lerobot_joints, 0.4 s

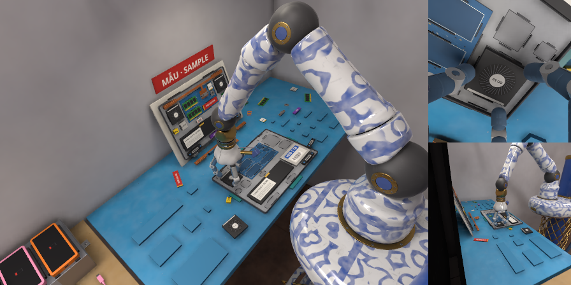R joints 8 44 12 110 -19 28 -73, 496 16 33, 0 0 -100, -1 100 0, 58, tips 0 -37 146, 32 18 146, -33 18 146. Torso joints 578. Base. Camera 40 474 775, 56 -49 -67, -73 -67 -12
{"j1.pos": 7.8, "j2.pos": 44.4, "j3.pos": 12.4, "j4.pos": 109.7, "j5.pos": -19.0, "j6.pos": 27.9, "j7.pos": -72.6, "grip.pos": 41, "thumb_x.pos": 0.0, "thumb_y.pos": -36.8, "thumb_z.pos": 146.2, "index_x.pos": 32.2, "index_y.pos": 17.7, "index_z.pos": 146.3, "middle_x.pos": -32.7, "middle_y.pos": 17.6, "middle_z.pos": 146.2, "t1.pos": 578.1, "forward.pos": 0.0, "left.pos": 0.0, "turn_left.pos": 0.0}

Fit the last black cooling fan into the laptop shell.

{"j1.pos": 8.0, "j2.pos": 44.0, "j3.pos": 12.6, "j4.pos": 109.8, "j5.pos": -18.8, "j6.pos": 28.3, "j7.pos": -72.8, "grip.pos": 47, "thumb_x.pos": 0.0, "thumb_y.pos": -40.7, "thumb_z.pos": 146.4, "index_x.pos": 35.6, "index_y.pos": 20.6, "index_z.pos": 146.3, "middle_x.pos": -35.7, "middle_y.pos": 21.3, "middle_z.pos": 146.1, "t1.pos": 578.5, "forward.pos": -0.2, "left.pos": 0.2, "turn_left.pos": 0.0}
